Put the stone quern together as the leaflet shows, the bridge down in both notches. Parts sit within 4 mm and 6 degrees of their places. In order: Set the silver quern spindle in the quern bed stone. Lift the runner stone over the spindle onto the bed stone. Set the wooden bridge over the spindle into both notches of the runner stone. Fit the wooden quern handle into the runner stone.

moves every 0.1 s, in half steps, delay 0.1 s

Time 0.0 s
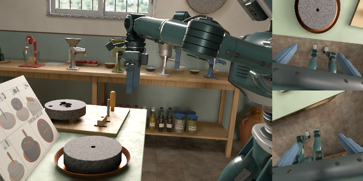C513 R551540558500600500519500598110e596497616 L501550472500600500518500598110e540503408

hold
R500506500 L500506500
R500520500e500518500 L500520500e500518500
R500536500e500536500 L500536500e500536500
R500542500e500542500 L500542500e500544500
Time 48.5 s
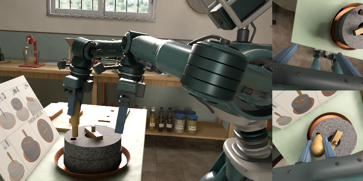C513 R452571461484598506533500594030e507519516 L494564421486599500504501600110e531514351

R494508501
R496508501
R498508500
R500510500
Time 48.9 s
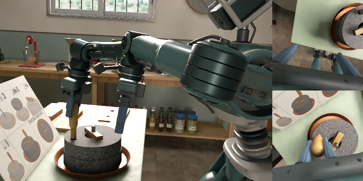C513 R451572461484598506533500594030e507520515 L494564421486599500504501600110e531514351

R500512500
R500510500
R500510500
R502510500
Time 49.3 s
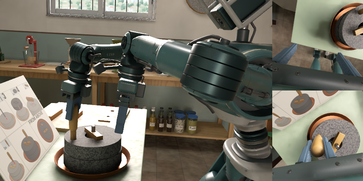C513 R451575461484598506533500594030e507521515 L494564421486599500504500600110e531514351

R502510500
R500510500
R500510500
R500510500
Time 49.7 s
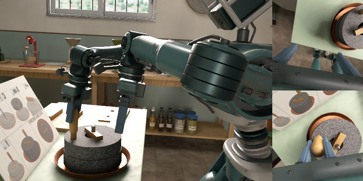C513 R451577461484598506533500594030e507523516 L494564421486599500504500600110e531514351

R500510500
R500510500
R500510500
R500510500
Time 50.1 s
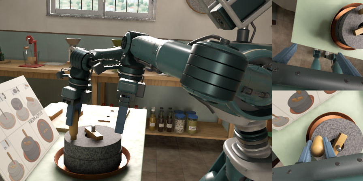C513 R451579461484598506533500594030e507524516 L494564421486599500504500600110e531514351

R500510500
R500508500
R500506500
R500504500
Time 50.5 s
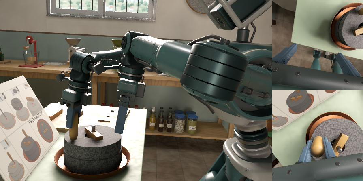C513 R451581461484598506533500594030e507525516 L494564421486599500504501600110e531514351

hold
hold
R500502500500500500521
R500500500
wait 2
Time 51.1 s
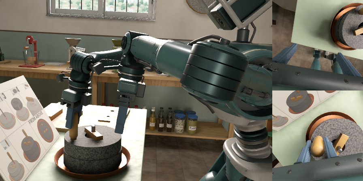C513 R451581461484598506533500594038e507525516 L494564421486599500504500600110e531514351

hold
hold
hold
hold
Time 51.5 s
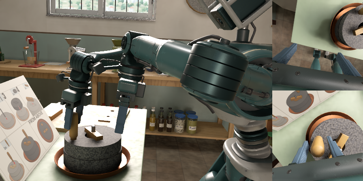C513 R451581461484598506533500594051e507525516 L494564421486599500504500600110e531514351

R500486500
R500468500
R500446500
R502434502
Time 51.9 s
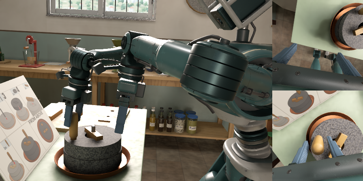C513 R451578461483598506533500594051e507523516 L494564421486599500504500600110e531514351

R506440510
R515452522500500500540
R532464546
R546472570
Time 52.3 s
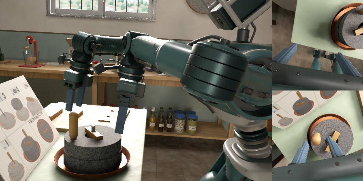C513 R452565463483598506533500594056e507516519 L494564421486599500504500600110e531514351

R555482582
R557488585
R558490585
R560494586
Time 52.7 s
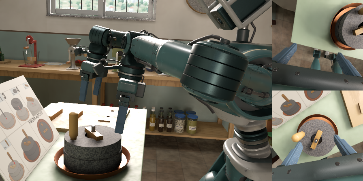C513 R463560480483598506533500594091e510513542 L494564421486599500504500600110e531514351

R560496586
R558498585
R555498582
R549500573
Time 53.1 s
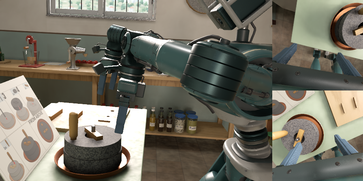C513 R476559499483598506533500594091e518513563 L494564421486599500504500600110e531514351

R537500554
R523500534
R511500517
hold
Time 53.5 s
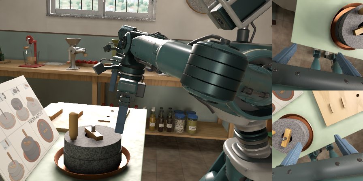C513 R485559511483598506533500594091e526515575 L494564421486599500504500600110e531514351

hold
hold
hold
hold
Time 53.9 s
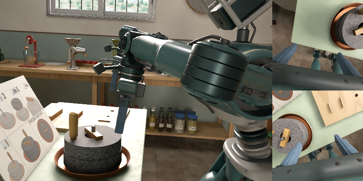C513 R485559512483598506533500594091e527515575 L494564421486599500504500600110e531514351

hold
hold
hold
hold
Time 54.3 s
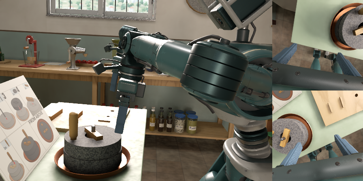C513 R485559512483598506533500594091e527515575 L494564421486599500504501600110e531514351

done
